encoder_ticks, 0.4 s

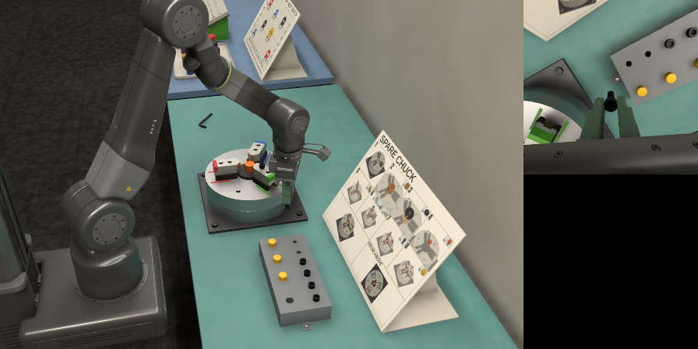R joints -25 37 95 0 48 49, 503 132 159, 0 0 -100, -40 -92 0, 15. Torso joints 509. Base. Camera 195 -969 1051, 17 79 -59, 98 -22 0
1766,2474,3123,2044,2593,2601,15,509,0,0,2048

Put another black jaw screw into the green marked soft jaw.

1635,2460,3041,2049,2688,2737,0,509,0,0,2048
